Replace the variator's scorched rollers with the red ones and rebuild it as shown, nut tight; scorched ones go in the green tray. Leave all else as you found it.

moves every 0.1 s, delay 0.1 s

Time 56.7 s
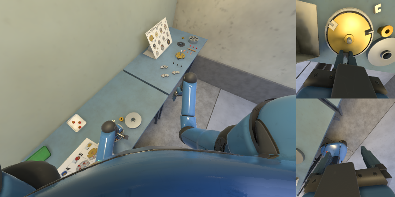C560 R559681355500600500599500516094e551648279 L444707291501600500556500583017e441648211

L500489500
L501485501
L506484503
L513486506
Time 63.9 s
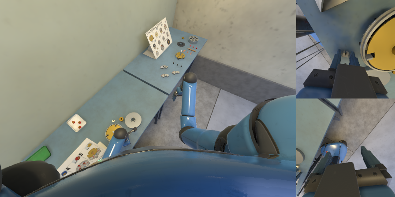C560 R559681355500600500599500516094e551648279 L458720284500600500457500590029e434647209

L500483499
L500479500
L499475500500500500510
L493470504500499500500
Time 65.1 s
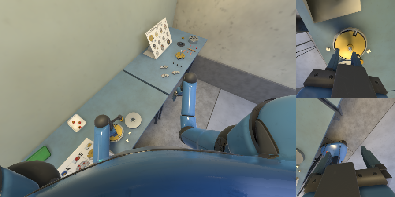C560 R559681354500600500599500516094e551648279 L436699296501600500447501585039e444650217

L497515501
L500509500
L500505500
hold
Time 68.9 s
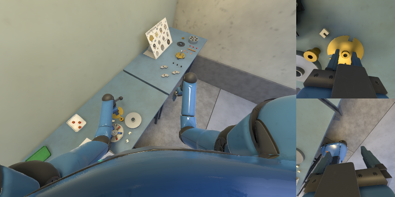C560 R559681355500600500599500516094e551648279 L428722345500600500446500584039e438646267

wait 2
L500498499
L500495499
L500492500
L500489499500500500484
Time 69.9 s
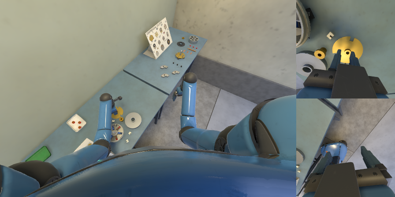C560 R559681354500600500599500516094e551648279 L428711338500600501454499589023e439649255

L496472447499521500500
L495481445499523500500
L495493444499523500500
L495503446499522500500
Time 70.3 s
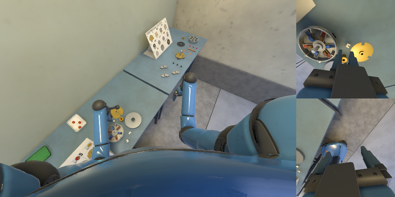C560 R559681355500600500599500516094e551648279 L426701318500600501480499598023e441652240

L497509457499517500500
L498510471500512500500
L499506486
L499502496
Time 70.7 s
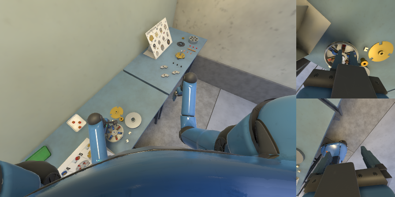C560 R559681355500600500599500516094e551648279 L424704299501600501507499600023e446651222

hold
hold
hold
hold
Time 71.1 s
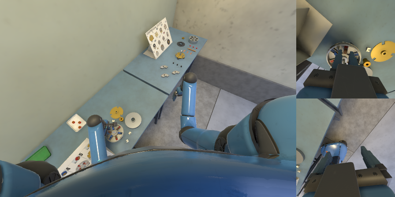C560 R559681354500600500599500516094e551648279 L424704298500600500507500600023e446651222

L500507499
L500514500
L500514500
L500510500
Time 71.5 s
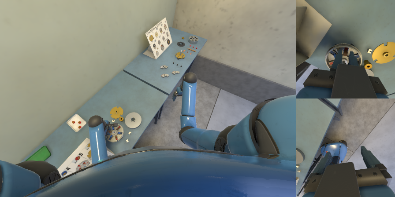C560 R559681355500600500599500516094e551648279 L424708299500600500507500600023e446651222

L500506500
L500503500
hold
hold
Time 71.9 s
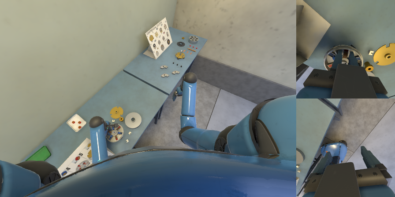C560 R559681355500600500599500516094e551648279 L424711298500600500507500600023e446651222

L500500500500501500477
hold
hold
hold
hold
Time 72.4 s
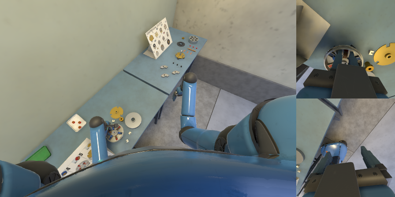C560 R559681355500600500599500516094e551648279 L424711298500600500508500600022e446651222

hold
hold
hold
L500497500
L500494500
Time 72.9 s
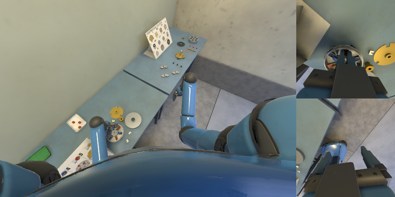C560 R559681355500600500599500516094e551648279 L424711298500600500508500600011e446651222

L501490500
L501486499
L500482499
L498479500
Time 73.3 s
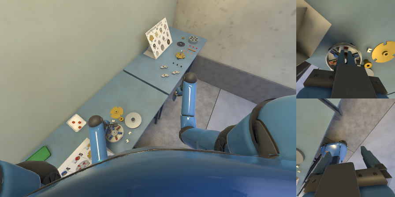C560 R559681355500600500599500516094e551648279 L424706298500600500508500600011e446651222

L489473505
L477468509500500499500
L465463508502501499500
L456461505504503500500
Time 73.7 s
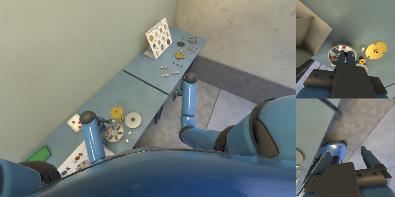C560 R559681355500600500599500516094e551648279 L417693301502600501508499600011e445651227

L450463498507505503500
L447466491509507507500
L446470484508509509500
L445474478505510510500
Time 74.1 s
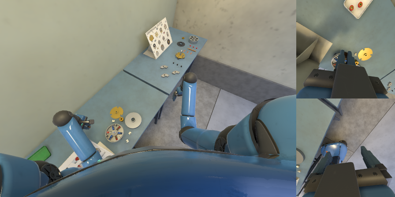C560 R559681354500600500599500516094e552648279 L395677299497599513518488598011e443652234

L445479474502511511500
L445483471498512512500
L446487469495513511500
L447491466492514510500
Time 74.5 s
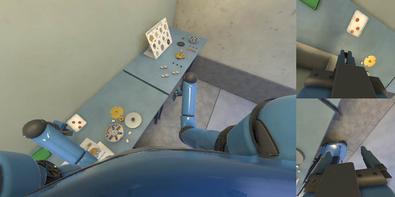C560 R559681355500600500599500516094e551648279 L371668288484597517536490593011e438652239

L447495463489515508500
L448498462487517505500
L448501462485519502500
L448505462483521499500
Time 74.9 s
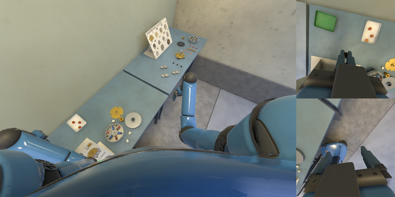C560 R559681355500600500599500516094e551648279 L348666272478597506558508581011e426650242

L449510462482524494500
L451514463483527489500
L457516469486529483500
L462519474489530480500
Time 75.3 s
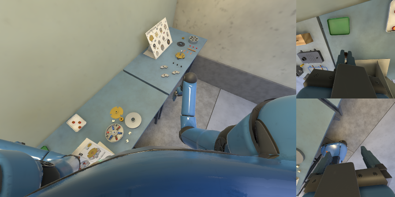C560 R559681355500600500599500516094e551648279 L324672254493599487589512545011e401641245

L465525479491534485500
L466532484494540492500
L471539493496545498500
L478544504497547501500
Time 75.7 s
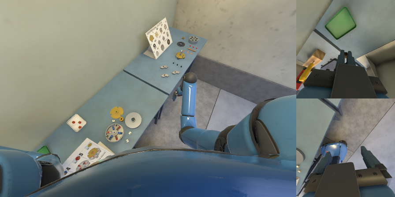C560 R560681355500600500599500516094e552648279 L310685247498598478599499488011e389634246

L487548517498548502500
L494550527499548502500
L499547531499541502500
L503540529499532502500
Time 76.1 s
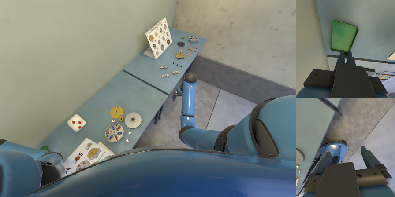C560 R559681355500600500599500516094e551648279 L305703255484597481574499433011e391635247

L504532520500519501500
L503526508
L501518502
L501512500
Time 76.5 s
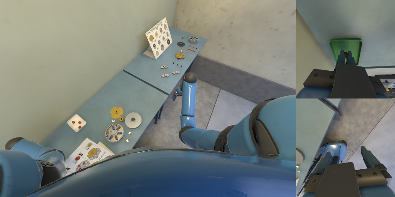C560 R559681354500600500599500516094e551648279 L306716262479597485557500418011e392635249

L501507501
L501503501500501500510
L500501500
hold
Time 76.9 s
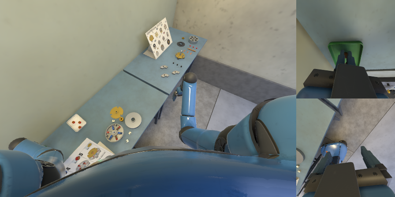C560 R559681355500600500599500516094e552648279 L307719262479597485556500417011e391635250

L500500500
hold
hold
L500497500
L500493500
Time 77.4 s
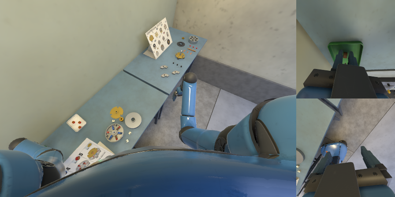C560 R559681355500600500599500516094e552648279 L307719262479597485556500417021e391634250

L501489500
L502486501500500500507
L507487508501500498500
L514489517503501496500
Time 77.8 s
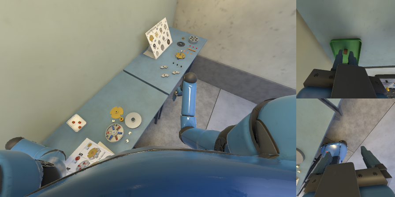C560 R559681355500600500599500516094e552648279 L307714262479597486556500417021e393636249

L523491529505503493500
L532493539506504490500
L536494544507504488500
L538496546508504488500
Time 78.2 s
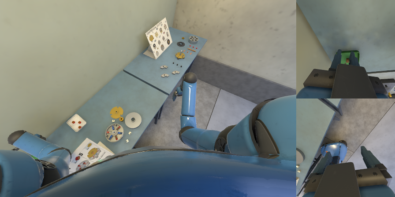C560 R559681355500600500599500516094e552648279 L319710277490599494553500415028e398638252

L539498547508504488500
L539499547507504487500
L538500547507505487500
L538501546507505487500
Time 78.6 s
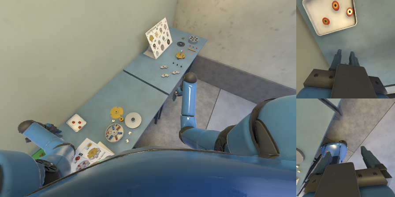C560 R559681355500600500599500516094e551648279 L335709297509600505547500412028e400639257

L538503546506504487500
L535504543506503488500
L527506533505503490500
L518507523504502493500
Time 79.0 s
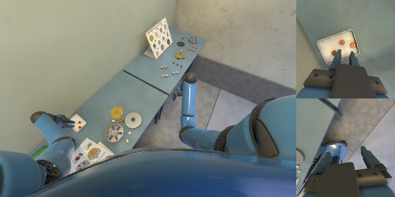C560 R559681354500600500599500516094e551648279 L352712317528595512541500409028e399635265

L509504511
L503501503
hold
hold
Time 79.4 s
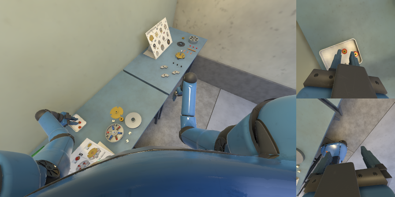C560 R559681355500600500599500516094e552648279 L355713320531594514540500409028e399634267

hold
hold
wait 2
L499506502
L499511503
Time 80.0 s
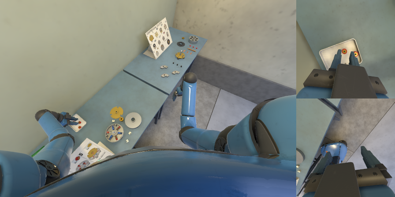C560 R559681355500600500599500516094e551648279 L355713320531594514541500409028e399634267

L500510502
L500507501
L500508500
L500509500
